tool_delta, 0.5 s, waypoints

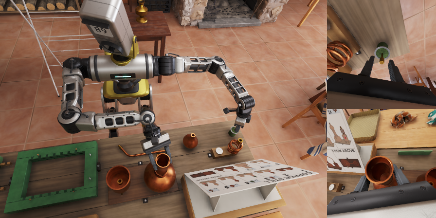R 57 763 263, 34 67 -66, -89 1 -45, 58. L 500 897 533, 18 98 -8, 43 0 90, 40. Base. Camera 988, 7 81 58, 100 -8 0

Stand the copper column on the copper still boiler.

R494500506500500500490 L500500500 B500500500
